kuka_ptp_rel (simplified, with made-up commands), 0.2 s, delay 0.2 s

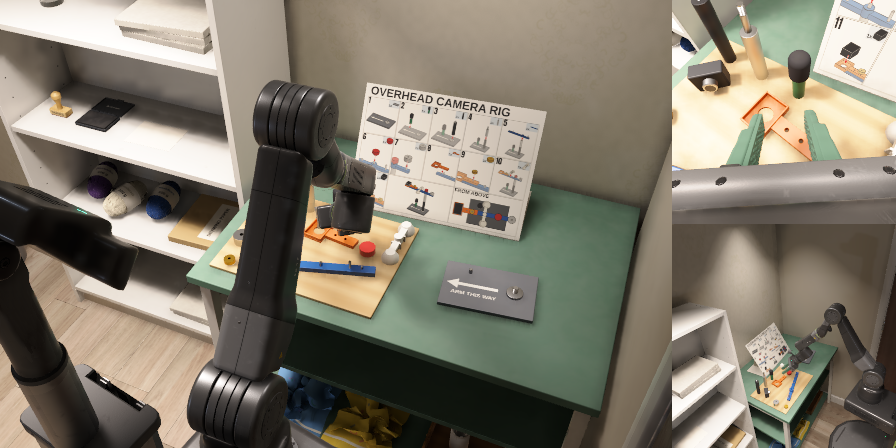R joints -11 44 89 84 26 72, 619 200 107, 53 55 -65, 71 -70 0, 40. Torso joints 415. Camera -343 -483 1143, 60 43 -67, 56 -83 -3

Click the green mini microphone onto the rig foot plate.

PTP_REL {A1 -0.19, A2 1.96, A3 -2.80, A4 -1.73, A5 0.38, A6 1.73}
